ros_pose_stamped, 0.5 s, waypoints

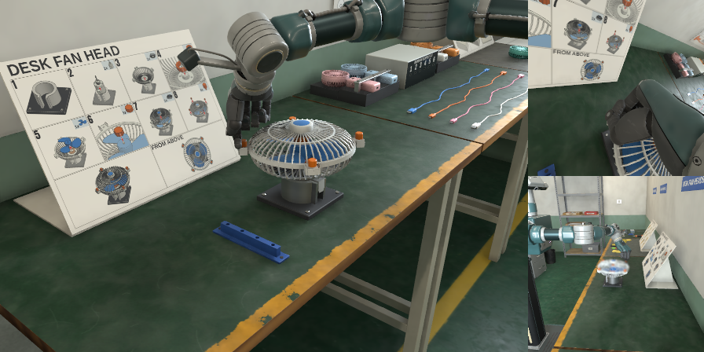R 598 104 120, 1 2 -100, 73 -68 0, 0, tips 31 56 83, 18 42 122, 6 44 74, -10 40 66, -22 39 60. Base. Camera -6 750 478, 58 -69 -43, -76 -65 2
pose: {position: {x: 0.5980, y: 0.1042, z: 0.1205}, orientation: {x: -0.917, y: -0.399, z: -0.008, w: 0.006}}
gripper: {position: 0.0000}
thumb: {thumb_x: 0.0307, thumb_y: 0.0557, thumb_z: 0.0833}
index: {index_x: 0.0183, index_y: 0.0416, index_z: 0.1222}
middle: {middle_x: 0.0063, middle_y: 0.0439, middle_z: 0.0740}
ring: {ring_x: -0.0101, ring_y: 0.0402, ring_z: 0.0662}
little: {little_x: -0.0223, little_y: 0.0391, little_z: 0.0596}
base: {forward: 0.0000, left: 0.0000, turn_left: 0.000}

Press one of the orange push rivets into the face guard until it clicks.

pose: {position: {x: 0.5967, y: 0.0983, z: 0.1218}, orientation: {x: -0.917, y: -0.399, z: -0.005, w: 0.002}}
thumb: {thumb_x: 0.0218, thumb_y: 0.0450, thumb_z: 0.0814}
index: {index_x: 0.0137, index_y: 0.0704, index_z: 0.1283}
middle: {middle_x: 0.0063, middle_y: 0.0439, middle_z: 0.0738}
ring: {ring_x: -0.0102, ring_y: 0.0402, ring_z: 0.0661}
little: {little_x: -0.0223, little_y: 0.0392, little_z: 0.0596}
